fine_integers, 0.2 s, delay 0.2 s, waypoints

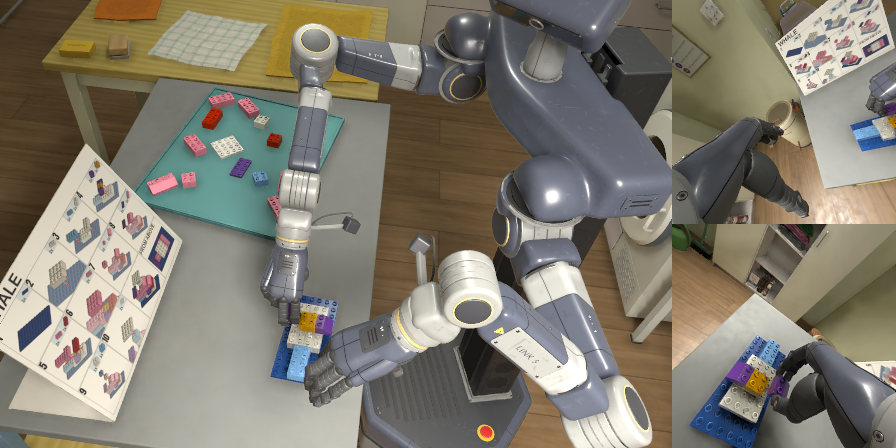R 455 150 75, 0 0 -100, 32 95 0, 26, tips 15 25 124, 24 66 125, 7 66 125, -10 43 56, -22 42 51. L 391 405 280, 0 0 -100, -100 0 0, 96, tips 15 12 123, 21 -106 124, 4 -106 125, -13 -107 122, -28 -104 102. Base. Camera 508 794 1034, -13 -66 -74, -99 13 5
45533,15027,7476,5033,30998,-71,2591,1484,2535,12393,2419,6607,12525,686,6645,12498,-991,4284,5551,-2205,4217,5065,39073,40480,28047,22190,-22178,-1,9600,1507,1204,12307,2107,-10568,12423,400,-10621,12530,-1251,-10689,12154,-2811,-10437,10222,0,0,0

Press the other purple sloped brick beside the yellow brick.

45152,14973,5288,5305,30965,47,1182,1751,5037,11591,2164,5274,12138,604,5453,12013,-1005,4261,5554,-2133,4124,5075,39073,40497,28041,22200,-22186,-2,9600,1507,1204,12307,2107,-10568,12423,401,-10621,12530,-1251,-10689,12154,-2811,-10437,10222,26,58,7
